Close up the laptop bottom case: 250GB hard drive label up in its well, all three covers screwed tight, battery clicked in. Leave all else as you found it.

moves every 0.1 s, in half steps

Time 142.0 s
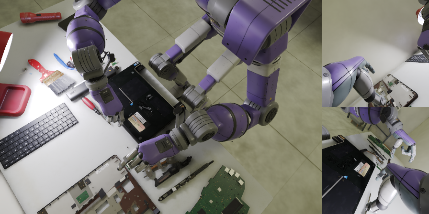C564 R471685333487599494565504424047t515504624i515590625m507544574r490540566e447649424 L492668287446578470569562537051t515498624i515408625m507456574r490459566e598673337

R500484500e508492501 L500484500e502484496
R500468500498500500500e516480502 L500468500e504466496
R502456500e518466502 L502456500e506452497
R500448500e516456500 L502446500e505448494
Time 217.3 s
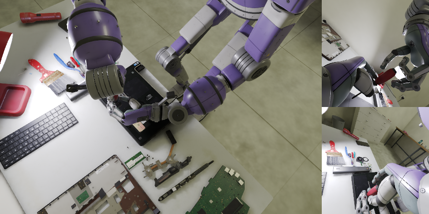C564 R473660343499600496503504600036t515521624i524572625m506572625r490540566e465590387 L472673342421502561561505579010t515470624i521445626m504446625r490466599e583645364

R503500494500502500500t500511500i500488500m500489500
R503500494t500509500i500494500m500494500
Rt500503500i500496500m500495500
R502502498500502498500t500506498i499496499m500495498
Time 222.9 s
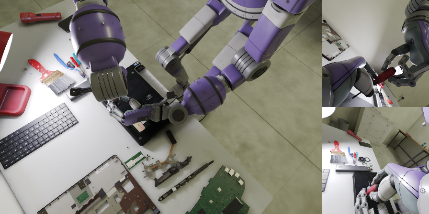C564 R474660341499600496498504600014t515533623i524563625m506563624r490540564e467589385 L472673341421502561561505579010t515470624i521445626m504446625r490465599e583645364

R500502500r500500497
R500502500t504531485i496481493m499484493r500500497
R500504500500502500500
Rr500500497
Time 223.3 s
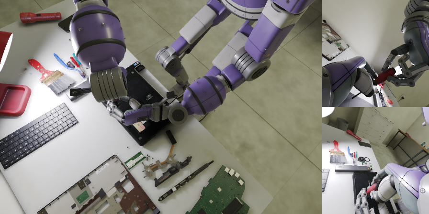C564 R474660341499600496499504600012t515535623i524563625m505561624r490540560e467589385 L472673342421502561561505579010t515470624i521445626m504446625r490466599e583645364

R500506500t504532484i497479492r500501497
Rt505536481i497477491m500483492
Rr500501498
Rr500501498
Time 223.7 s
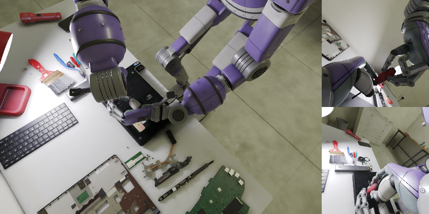C564 R474660341499600496499504600011t515535623i526562625m504560624r490541557e467589385 L472673342421502561561505579010t515470624i521445626m504446625r490466599e583645364

Rt505535481r500501499
Rt505534482i494479491m501485493r500501499
R500506500500508500500t505532483m501486493r500501499
R498508502498544498500t505531484
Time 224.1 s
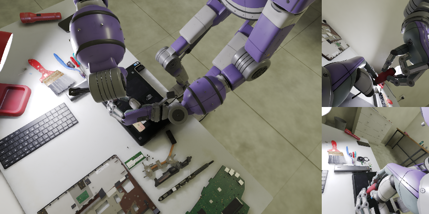C564 R474660341499600497505504600011t515535623i525563625m505560624r490543556e467589385 L472673342421502561561505579010t515470624i521445626m504446625r490466599e583645364

R496512502498584496500
R494514501498602496500e481520526
R496514500498600496500e474518536
R496514500500566496500t511533483m500483492 Lr500499500
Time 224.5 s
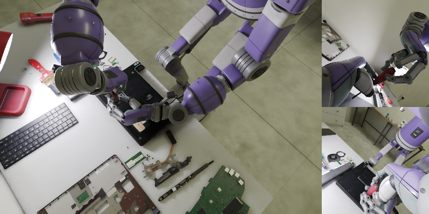C564 R473661341499600496566503575010t507536622i525559624m505562624r490543555e463593390 L472673341421502561561505579010t515470624i521445626m504446625r490466599e583645364

R498514502500526498500t514534482m500481491
Rt516535482
Lr500499501
R498512500500506500500t518535482
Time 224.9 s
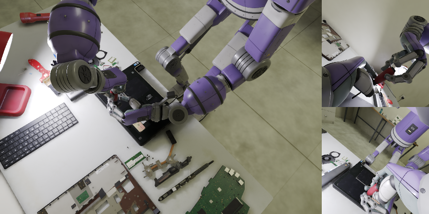C564 R473661341500600497570503571009t506536622i525558624m506562624r490543555e462593391 L472673342421502561561505579010t515470624i521445626m504446625r490465599e583645364

R498512500500530500500
R498514500498552498500t519534483 Lr500500502
R496512502498542498500
Rt520534483i495484493m499482492 Lr500501501
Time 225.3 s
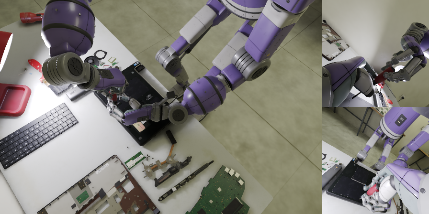C564 R473661341500600496586502552010t507535622i525558624m507562624r490543555e459595396 L472673342421502561561505579010t515470624i521445626m504446625r490465600e583645364

Lr500501499
Rt521533483 Lr500501498
Lr500501497
Rt522534483i497483493m498483492 Lr500500498
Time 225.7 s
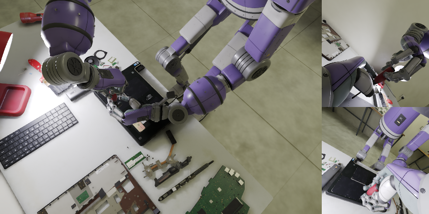C564 R473661341500600496586502551011t508535622i523560624m507562624r490543555e459595397 L472673342421502561561505579010t515470624i521445626m504446625r490466599e583645364

Lr500499500
hold
Rt519535482i497481492
Lr500500501
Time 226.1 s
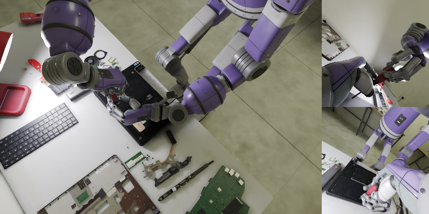C564 R473661341500600496586502552011t512534623i525561625m506561624r490543555e459595397 L472673342421502561561505579010t515470624i521445626m504446625r490465598e583645364

hold
Rt517534482i495479491
hold
hold
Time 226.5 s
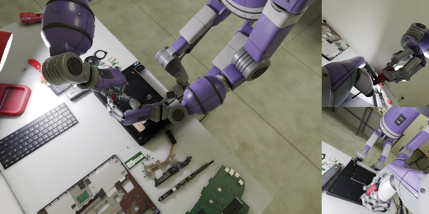C564 R473661341500600496586502551011t514534623i524561625m506560624r490543555e459595397 L472673342421502561561505579010t515470624i521445626m504446625r490465599e583645364

Li500501499
hold
R500512502502484502500 Li501502499
R502508502502444504500 L502502498
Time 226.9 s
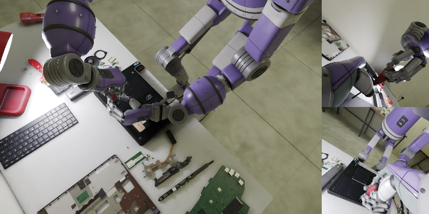C564 R473661341500600496583503555011t515534623i524562625m506560624r490543555e460595396 L472673342421502561561505579009t515470624i521446625m504446625r490465599e583645364

R502506502502430502500t515534482i496478490m500487493e526484458
R500506500500458502500t511533483m500489495 Li500501500
R496506502500488502500t506532484m500492496 Li499501500
R498504500t501531484 Li498503500
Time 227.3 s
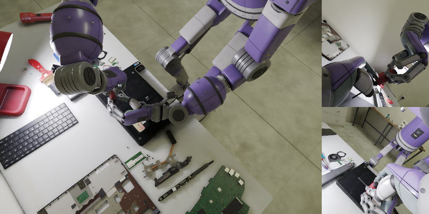C564 R473661342499600496561503579007t528536622i519564625m506553621r490543555e463592390 L472673341421502561561505579010t515470624i521445626m504445625r490465599e583645364

Rt498530485m500497499 Lt501499500i497503500
Rt496530485m500498499 Lt501498500i498504499
Lt501499501
R500500500500500500500t495530485m500499499 L500500500t501500501i501501499
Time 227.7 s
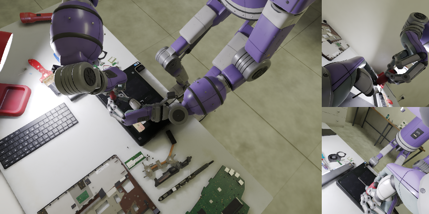C564 R473661342499600497561503579007t527537622i519565625m506553621r490543555e463592390 L472673341421502561561505579009t516470625i519447626m504445625r490465599e583645364

Li503497500
Rt493530485i501474489 Lt501502501i504494500
Lt501503501i504495500
Rt496519493i498484495m500498500 Lt500499499i501500500
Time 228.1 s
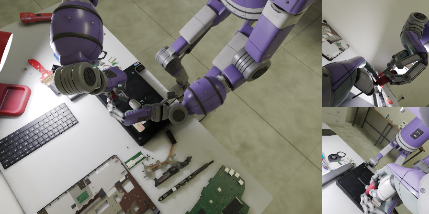C564 R473661342500600497561503579004t515539622i532563625m506554621r490543555e463592390 L472673341421502561561505579014t517473626i523442625m504445625r490465599e583645364

R498504500t506503499i491496499m500499500 Lt499498499i498503500
Rt509497501i489501500m500501500 Lt499497498
Rt508497500i494499499 Lt499496498
Rt506497500i497499499m500504501 Lt500496498
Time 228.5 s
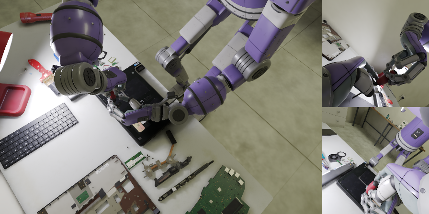C564 R473661342499600497561503579012t523534623i520569626m506554621r490543555e463593390 L472673341421502561561505579010t516470624i521444626m504445625r490465599e583645364

R500500500t504498499i499500499m500504500 Li500502500
Rt500491501i500506500m500511502r500499503 Lt500498500i500504500
R500500500t494486501i502510500m500514503r500499505 Lt500500501i500505499m500501500
R500502500498498500500t492488501i503507500m501513503r500499506 Li499506498
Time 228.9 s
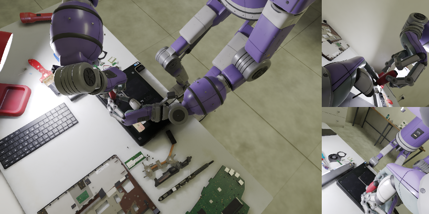C564 R473661342499600496561503579033t521523624i521576626m506567623r490542559e463593390 L472673341421502561561505579010t516471625i521447626m504446625r490465599e583645364

Rt493495501i503501500m501508502r500499506 Lt500499501i499503498
R500500500500498500500i502497500r500499505 Lt500499501i499499499
Rt498501500i501496500m500502501r500499504
R500498500500478500500
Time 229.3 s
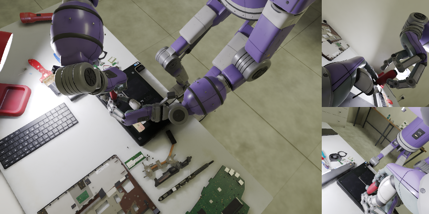C564 R473661342499600496559503581037t516521624i523574625m506572625r490540565e463593390 L472673341421502561561505579010t516471626i520446625m504446625r490465599e583645364

R500496502500448502500t499500500 Lt500499499i501499501m500499500
R502494504500426504500
R500496504502438504500
R500498502502468502500
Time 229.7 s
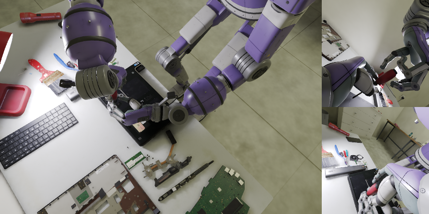C564 R473660342499600496521504598037t516521624i523573625m506573625r490540566e465591387 L472673341421502561561505579010t516470625i521446626m504445625r490465599e583645364

R500500500500492500500
hold
hold
R500498500500484500500
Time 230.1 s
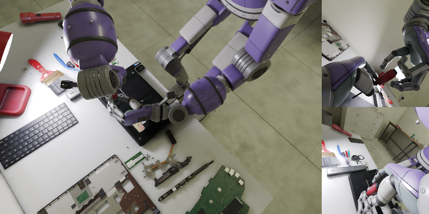C564 R473660342500600496516504599037t515521625i523573625m506572625r490540566e465591387 L472673341421502561561505579010t516470625i521446626m504445625r490465599e583645364

R500498502500470500500
R500498502502472502500
R500500502502478502500
hold
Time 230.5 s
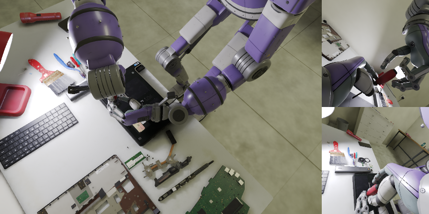C564 R473660343499600496497504600037t515521625i523573625m506572625r490540566e465590387 L472673341421502561561505579010t516470625i521446626m504445625r490465599e583645364

hold
hold
R502500498t500506500i500494500m500494500
R504500496t500511500i500489500m500489500
Rt500507500i500493500m500494500
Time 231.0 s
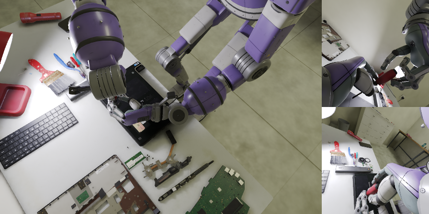C564 R473660342499600496497504600026t516526625i523568626m506567626r490540566e465590386 L472673341421502561561505579010t516470625i521446626m504445625r490465599e583645364

R502500498t500512497i500494498m500495498r500500499
R502500498500502500500t499501500i500497500m500498500r500500501
R500502498i500497500m500496500
Rt501513496i499493498m500493497r500500499
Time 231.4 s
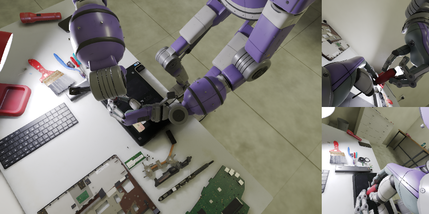C564 R474660342499600496498504600017t515530624i524562625m506563625r490540566e466590386 L472673341421502561561505579010t516470625i521446626m504445625r490465599e583645364

R500504500498502500500t504531486i498487494m499487493r500500497
Rt505539480i497483493m499484491
R500504500m499483491r500500497
R500504500t505537481i497481493m499480491r500500497
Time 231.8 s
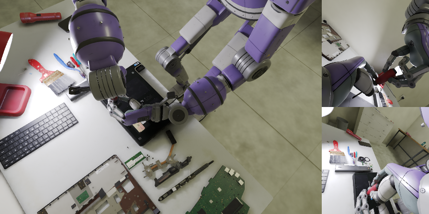C564 R474660342499600496499504600012t516534623i523561624m506562624r490540563e466590386 L472673341421502561561505579010t516470625i521446626m504445625r490465599e583645364

R500504500500502500500i498481492
Rt504534482i498482492m500481491r500500497
Rt504531485i498485494m501484492
Rt503527488i497488496m499486494r500501497
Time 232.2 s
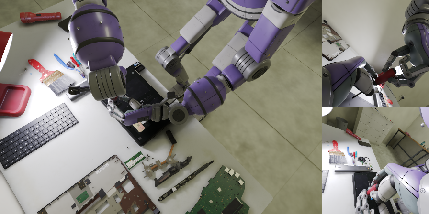C564 R474660342499600496500504600012t516534623i524559624m508562624r490540559e466590386 L472673341421502561561505579010t516470625i521446626m504445625r490465599e583645364

Rt502524490i497490497m497487495
Rt502522491i498491497m499488495r500497500
hold
Ri498490496
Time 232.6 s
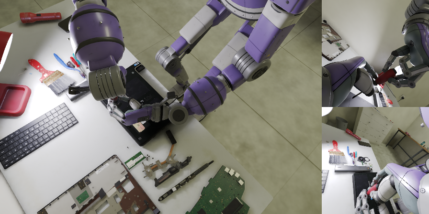C564 R474660342499600496500504600012t515534623i524560625m506562625r490538559e466590386 L472673341421502561561505579010t516470625i521446626m504445625r490465599e583645364

hold
hold
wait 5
R500494500e498490498
R500486502e492480499
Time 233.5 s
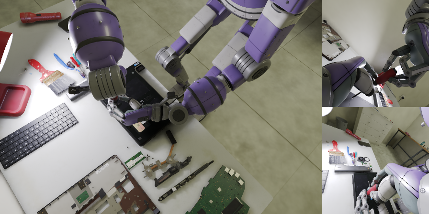C564 R474660342499600496500504600012t516534623i523560624m506562625r490538559e466590386 L472673341421502561561505579010t516470625i521446626m504445625r490465599e583645364

R505486507e490482501 L505500507
R515492514e489488505 L515500514
R524498521e489496511 L524500522
R529500527e486500515 L531500529
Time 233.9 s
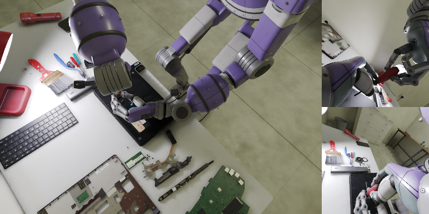C564 R477658345499600495500505600012t516534623i523560624m506562625r490538559e463587387 L476673345421502561561505579010t516470625i521446626m504445625r490465599e586645366

R535500532 L533500533
R533498533 L533500531
R527500527502500498500 L526500525
R518500518 L518500518
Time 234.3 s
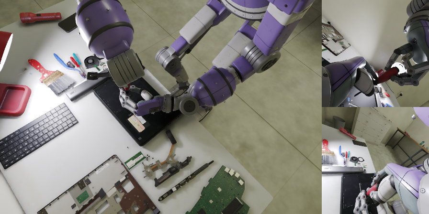C564 R483658351499600496499504600012t516534623i523560624m506562625r490538559e461588391 L481673350421502561561505579010t516470625i521446626m504445625r490465599e592644372

R511500507 L509500509
R504500502
hold
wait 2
R502500500
